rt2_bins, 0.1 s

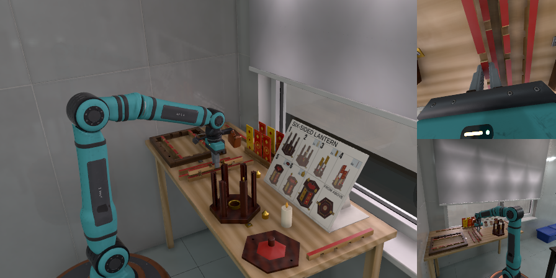R 622 33 63, 0 -1 -100, 15 99 -1, 13. Base. Camera -173 -1218 833, 48 78 -40, 84 -54 -6

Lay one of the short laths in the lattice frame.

0 130 145 130 129 129 128 255 128 128 128
